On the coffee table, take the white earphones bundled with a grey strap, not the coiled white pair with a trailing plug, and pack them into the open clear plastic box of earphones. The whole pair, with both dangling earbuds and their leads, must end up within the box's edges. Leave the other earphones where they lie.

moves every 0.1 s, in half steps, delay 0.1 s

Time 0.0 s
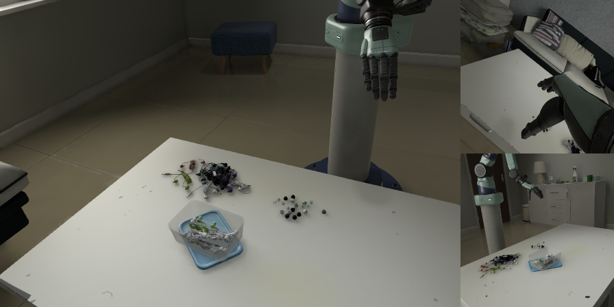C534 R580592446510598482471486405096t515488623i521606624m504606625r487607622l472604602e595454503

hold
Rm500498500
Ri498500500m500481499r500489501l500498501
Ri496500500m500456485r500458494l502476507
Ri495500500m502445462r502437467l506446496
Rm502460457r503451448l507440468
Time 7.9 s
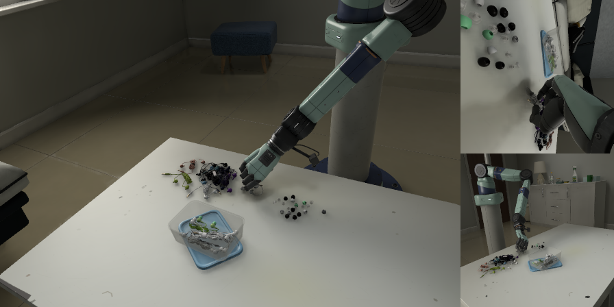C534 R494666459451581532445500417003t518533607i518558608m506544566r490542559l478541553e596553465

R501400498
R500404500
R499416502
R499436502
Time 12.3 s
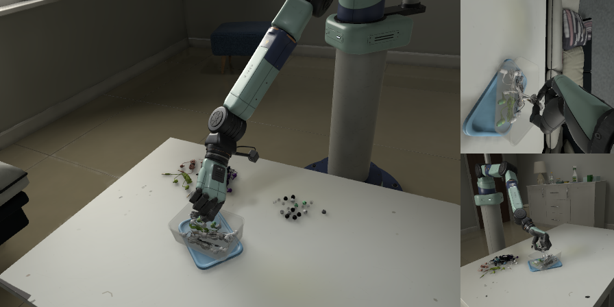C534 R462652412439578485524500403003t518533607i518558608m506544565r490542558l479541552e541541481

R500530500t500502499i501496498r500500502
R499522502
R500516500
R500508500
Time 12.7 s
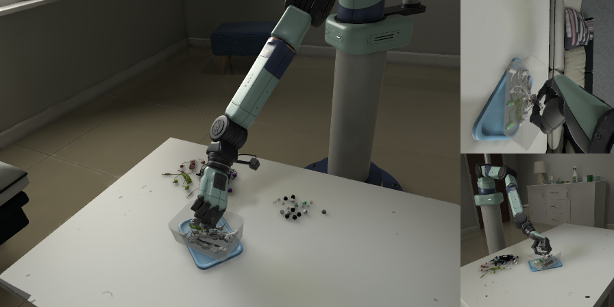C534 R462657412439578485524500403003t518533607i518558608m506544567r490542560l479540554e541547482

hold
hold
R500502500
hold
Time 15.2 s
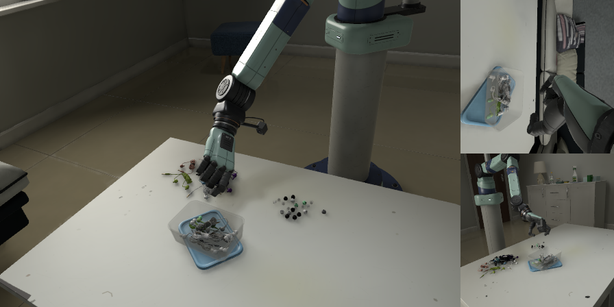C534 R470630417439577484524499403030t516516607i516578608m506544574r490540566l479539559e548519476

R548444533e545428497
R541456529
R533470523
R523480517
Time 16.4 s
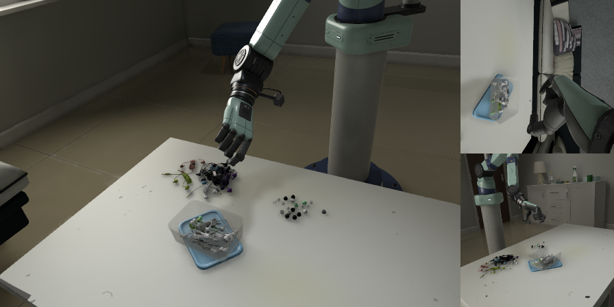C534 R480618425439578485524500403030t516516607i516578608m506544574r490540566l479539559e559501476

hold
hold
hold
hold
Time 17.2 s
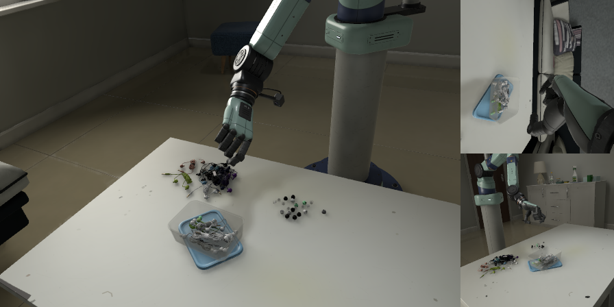C534 R480618425439578485524500403030t516516607i516578608m506544574r490540566l479539559e559501476

hold
hold
hold
hold
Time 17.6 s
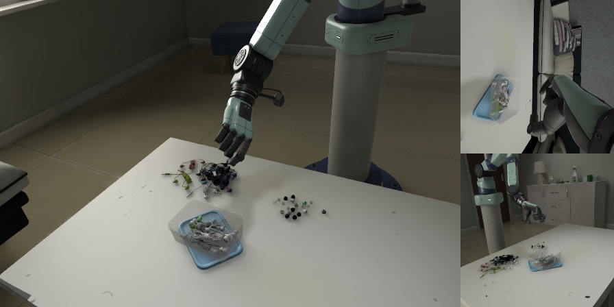C534 R480618425439578485524500403030t516516607i516578608m506544574r490540566l479539559e559501476

hold
hold
hold
hold
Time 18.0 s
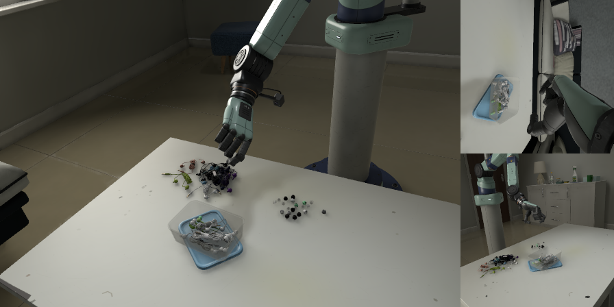C534 R480618425439578485524500403030t516516607i516578608m506544574r490540566l479539559e559501476

done
